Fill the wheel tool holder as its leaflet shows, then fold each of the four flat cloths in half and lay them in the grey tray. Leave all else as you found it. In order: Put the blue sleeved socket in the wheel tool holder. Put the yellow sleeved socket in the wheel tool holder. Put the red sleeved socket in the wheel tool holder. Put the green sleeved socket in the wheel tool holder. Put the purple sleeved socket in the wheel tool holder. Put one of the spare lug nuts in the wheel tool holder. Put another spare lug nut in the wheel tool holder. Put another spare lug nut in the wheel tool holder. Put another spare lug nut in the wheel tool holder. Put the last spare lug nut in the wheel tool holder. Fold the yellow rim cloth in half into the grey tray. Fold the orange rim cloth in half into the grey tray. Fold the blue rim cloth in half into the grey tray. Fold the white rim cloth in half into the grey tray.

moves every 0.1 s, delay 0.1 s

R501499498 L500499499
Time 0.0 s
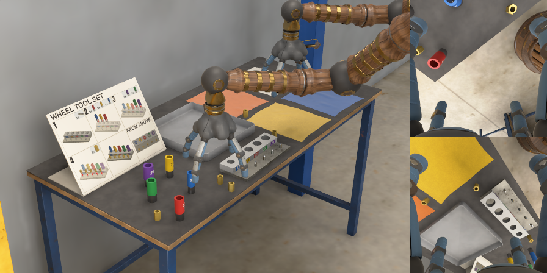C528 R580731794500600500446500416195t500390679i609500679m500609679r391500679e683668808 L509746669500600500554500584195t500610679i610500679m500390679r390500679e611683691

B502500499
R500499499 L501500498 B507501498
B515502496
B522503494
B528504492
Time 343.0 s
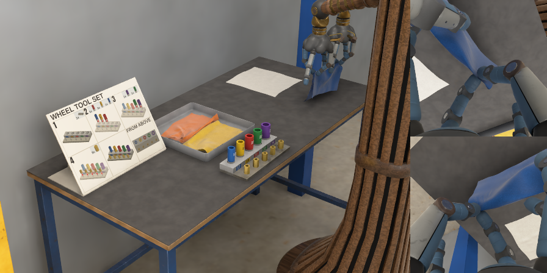C528 R653755912500600500411500546000t500491675i616500677m500508673r384500677e741635888 L621753875500600500588500452000t500510674i616500677m500492673r384500677e666640791

R499490499 L499493499
R499494499
hold
hold
hold
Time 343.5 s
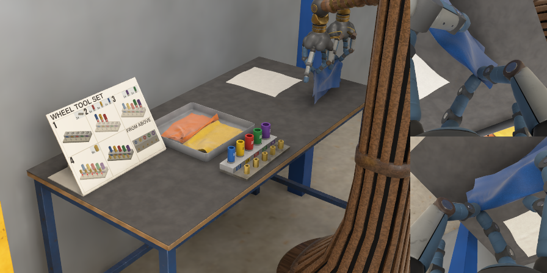C528 R652751913500600500411500546000t500491675i615500677m500508673r384500677e741632888 L621751876500600500588500452000t500510674i616500677m500492673r384500677e667638791

hold
hold
hold
R500499498
hold
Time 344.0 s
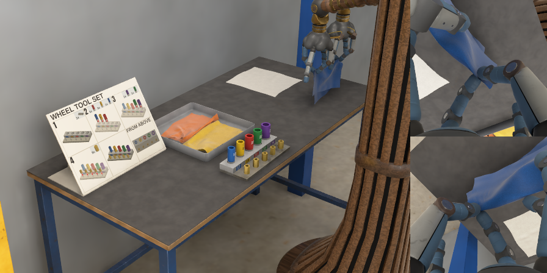C528 R652751913500600500411500546000t500491675i615500677m500508673r384500677e741633888 L621751876500600500588500452000t500510674i616500677m500492673r384500677e667638791

hold
hold
hold
hold
hold
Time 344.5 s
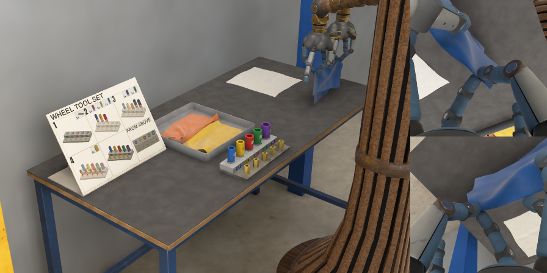C528 R652751912500600500411500546000t500491675i615500677m500508673r384500677e741633888 L621751876500600500588500452000t500510674i616500677m500492673r384500677e667638791

hold
Le498511497
Le498522492
L499499498e497528490
Le495529490
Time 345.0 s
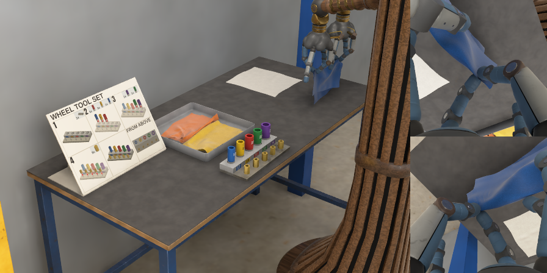C528 R652751912500600500411500546000t500491675i616500677m500508673r384500677e741633888 L621751876500600500588500453000t500510674i616500677m500492673r384500677e667643789

L500499498500500500500e493529490
Le491528491
Le490527491
Le489526492
Le487525493
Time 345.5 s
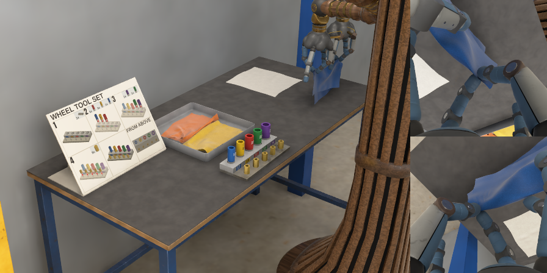C528 R652751912500600500411500546000t500491675i616500677m500508673r384500677e741633888 L621751876500600500588500453000t500510674i616500677m500492673r384500677e664658783

Le485525493
Le484523494
Le484522495
Le483521495
Le481520496
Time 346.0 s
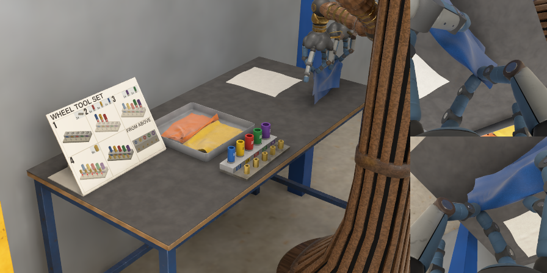C528 R652752912500600500411500546000t500491675i615500677m500508673r384500677e741633888 L621751875500600500588500453000t500510674i616500677m500492673r384500677e657672778

Le481518497
L500500499e481517498
Le480516498
Le479515498
Le480514499
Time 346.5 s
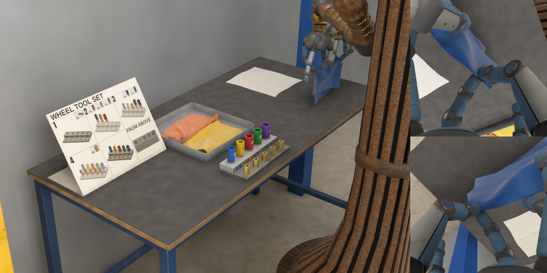C528 R652751912500600500411500546000t500491675i616500677m500508673r384500677e741633888 L621751876500600500588500453000t500510674i616500677m500492673r384500677e647683774

Le480512500
Le480511500
Le480509501
Le480509501
Le480508502
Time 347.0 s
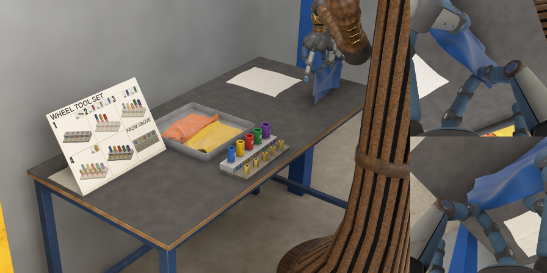C528 R652751912500600500411500546000t500491675i615500677m500508673r384500677e741633888 L621751876500600500588500453000t500510674i616500677m500492673r384500677e637691772

Le481507502
Le481505502
Le481504503
R500499496 L500499495e485505500
R500497490 L500498490
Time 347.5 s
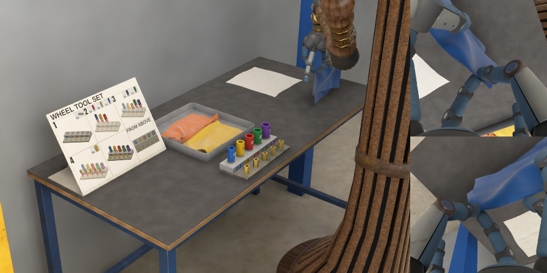C528 R652751912500600500411500546000t500491675i615500677m500508673r384500677e741633888 L621751875500600500588500453000t500510674i616500677m500492673r384500677e626695772

R500496483 L501496483
R501495477 L502494476
R501494472 L501495470
R500494467e505500495 L501495466500499500500
R499495464 L500495465
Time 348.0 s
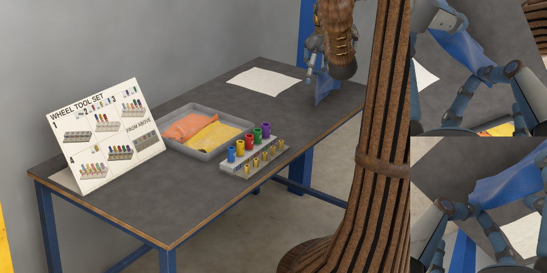C528 R653749901500600500411500546000t500491675i615500677m500508673r384500677e744633886 L621749864500600501588500453000t500510674i616500677m500492673r384500677e623702763

R499495466 L500496466499499500500e490513478
R499496469499500500500 L500497468
R498497472 L499498471499499500500
R497498476 L498498475
R497499479 L497499479e502504487
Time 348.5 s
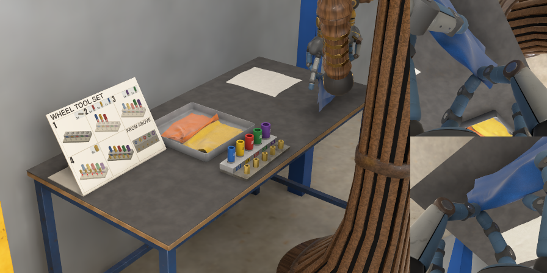C528 R652747885500600500411500546000t500491675i615500677m500508673r384500677e747635882 L621747847500600501589501454000t500510674i616500677m500492673r384500677e618710748

R496499482 L497499482499499500500e510502489
R495499486 L496500485e512500491
R494501488 L494502488e509500492
R494503488500499500500 L494503489e502501493
R495504489 L494504490
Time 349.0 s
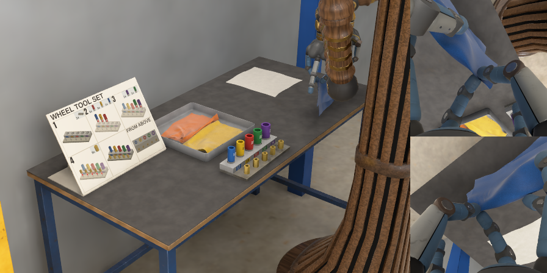C528 R649748877500600500411500545000t500491675i615500677m500508673r384500677e746639882 L619748839500600500589500455000t500510674i616500677m500492673r384500677e620712741

R496504491 L495505491
R497505493 L497505493e492503496
R498505496 L498505495e492502498
R498505499 L498505498e494501501
R497505501 L498506501e496500503
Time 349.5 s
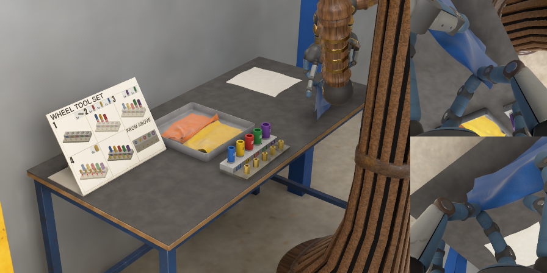C528 R647751874500600500411500545000t500491675i615500677m500508673r384500677e744643882 L617751836500600500589500455000t500510674i616500677m500492673r384500677e616714737

R495506502 L495506503e497500504
R492506504 L492506505e497499505
R490506506 L490506506e497499506
R489506507 L489506507e497499507
R489506509 L489506508
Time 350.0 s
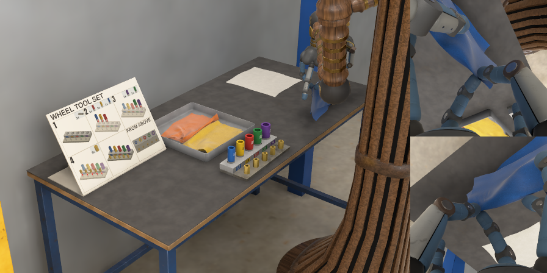C528 R643755877500600499411500545000t500491675i615500677m500508673r384500677e740646884 L613755839500600499589500455000t500510674i616500677m500492673r384500677e613714739

R488506509 L489507508
R488507508 L488507508
R489507507 L488507508
R489508508 L489508508
R489508507 L490509507
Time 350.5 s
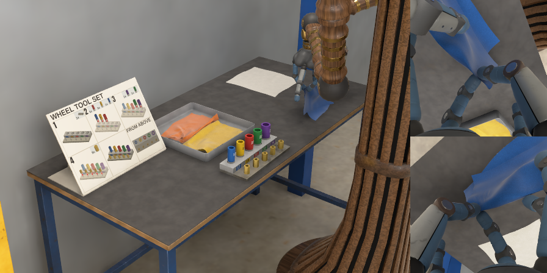C528 R637759881500600499411500545000t500491675i615500677m500508673r384500677e734650887 L607758844500600499589500455000t500510674i616500677m500492673r384500677e613713743

R490509507 L490509506
R490510507 L489510507
R490510507 L489510508
R489510508 L490511507
R489510508 L489512507
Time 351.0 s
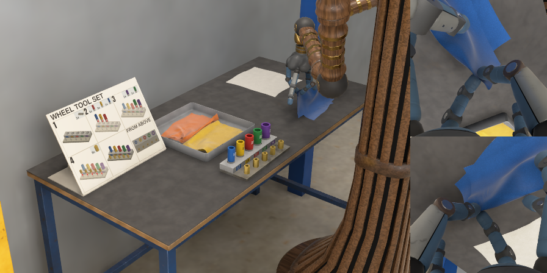C528 R631765887500600499411500545000t500491675i615500677m500508673r384500677e727654889 L600765849500600499589500455000t500510674i616500677m500492673r384500677e613712746

R489511507 L489512508
R489511508 L489511508
R489510508 L490511507
R489510507 L489511507
R489510507 L489511508
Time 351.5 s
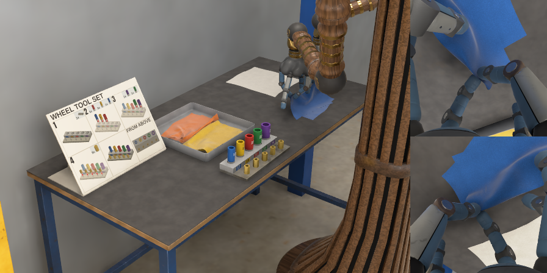C528 R625772892500600499411500545000t500491675i615500677m500508673r384500677e720658891 L594772854500600499589500455000t500510674i616500677m500492673r384500677e612710751

R489511508 L489511508
R489511508e485504505 L489512508
R489510508e485504505 L489511507
R489508508 L489510508
R490507507 L489509507
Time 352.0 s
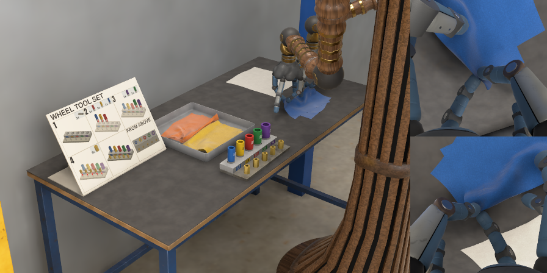C528 R618778897500600499411500545000t500491675i615500677m500508673r384500677e712662893 L588779859500600499589500455000t500510674i616500677m500492673r384500677e611708757

R491506506 L490508506
R491504505 L492506505
R493502504 L494504504
R495501503 L496503503
R497500502 L497502501
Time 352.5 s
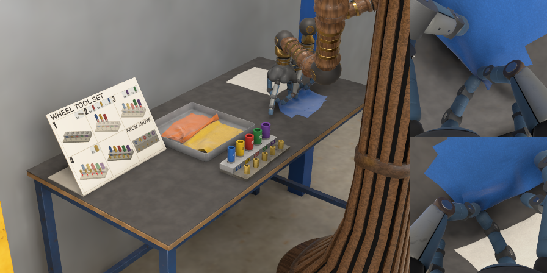C528 R613781901500600499411500545000t500491675i615500677m500508673r384500677e707664894 L583783863500600499589500455000t500510674i616500677m500492673r384500677e609706762

R498499501 L497500500
hold
L500499499
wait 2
Lt500488491i502500499m500519486r498500499
Lt500502498i513500493m500502496r487500493
Lt500521503i523500486m500479504r479500487
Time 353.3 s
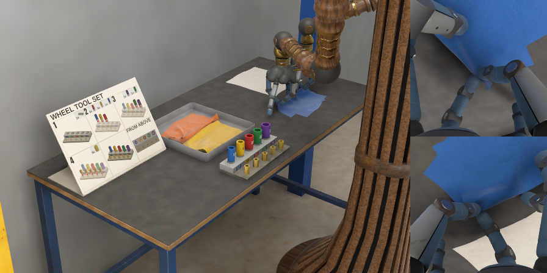C528 R613781901500600500411500545000t500491675i615500677m500508673r384500677e706664894 L582784863500600500589500455000t500510674i616500677m500492673r384500677e609705762

Lt500524504i521500487m500468506r475500483
Lt500525505i515500490m500470507r481500487
Lt500512502i510500493r489500492
Li506500495m500494501
hold
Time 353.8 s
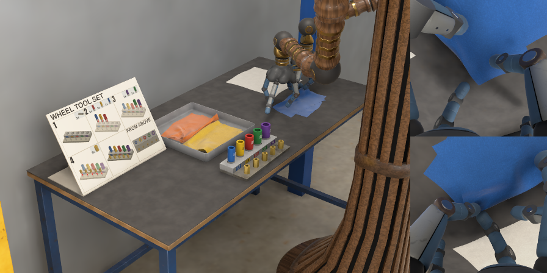C528 R613781901500600500411500545000t500491675i615500677m500508673r384500677e706664894 L582784863500600500589500455057t500539679i643500660m500462678r355500658e609705762

Li502500498
Li503500497
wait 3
Li504500496
hold
L501497498
L501494498
L501492497
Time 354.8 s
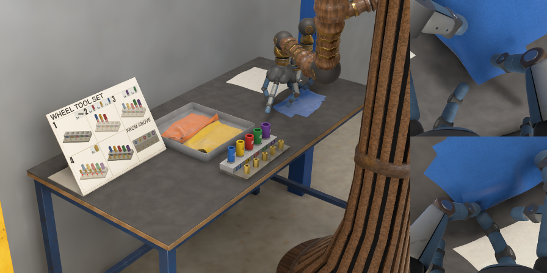C528 R613781901500600500411500545000t500491675i615500677m500508673r384500677e706664894 L582783863500600500589500455060t500540679i643500660m500460679r354500658e609705762

L501492495500498500500e505499500
L502494491500493501500
L502496487500488502500
L500499485500486503500
R500499498 L500500486500487503500
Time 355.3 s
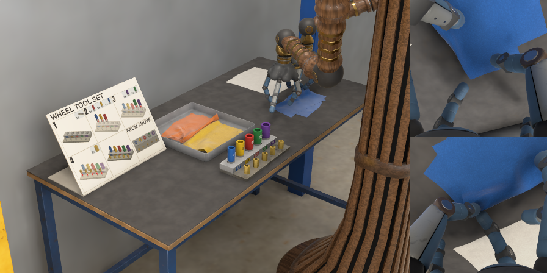C528 R613781901500600500411500545000t500491675i615500677m500508673r384500677e706664894 L583780859498600500594502467060t500540679i643500660m500460679r354500658e611707759

L500500486500487502500
L501500485500486502500
L501500486500486502500
L501500486500487502500
L500500486500487502500
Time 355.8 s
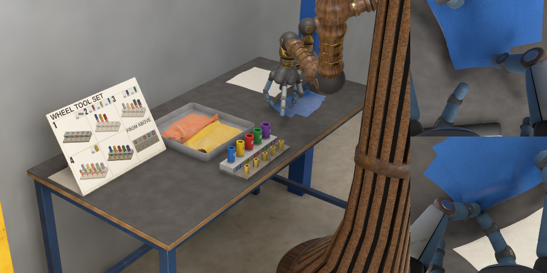C528 R613781901500600500411500545000t500491675i615500677m500508673r384500677e706664894 L583781852493600499600506493060t500540679i643500660m500460679r354500658e611710751

R500499499 L500500485500487503500
L500500486500486503500
L501500486500486502500
L500500486500487502500
L500500487500488502500
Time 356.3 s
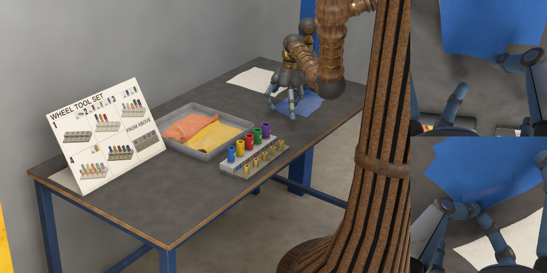C528 R613781901500600500411500545000t500491675i615500677m500508673r384500677e706664894 L583781845489599497598511519060t500540679i643500660m500460679r354500658e611712745

L500500488500489502500
L500500490500491502500
L501499493500494501500
L501499495500497500500
hold
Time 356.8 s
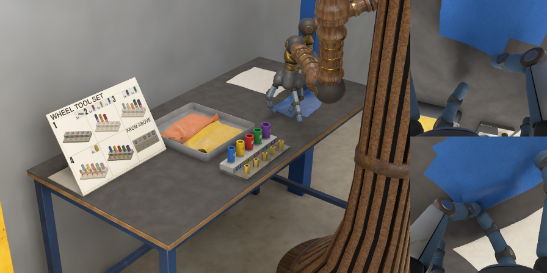C528 R613781901500600500411500545000t500491675i615500677m500508673r384500677e706664894 L583781840487599495592514535060t500540679i643500660m500460679r354500658e610714741

hold
L500499499500500500500
hold
L500500498
L500501498
L501503499
L500505499
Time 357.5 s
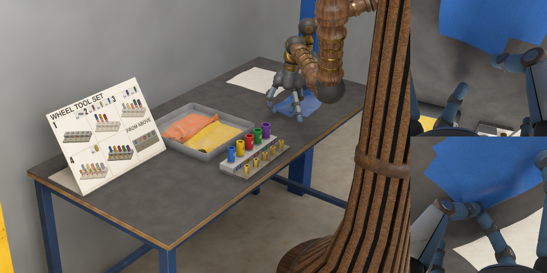C528 R613781901500600500411500545000t500491675i615500677m500508673r384500677e706664894 L583781840487599495592514536060t500540679i643500660m500460679r354500658e609714740

L500506499
L500506498
L500505499500499500500
L500503499
L500502499
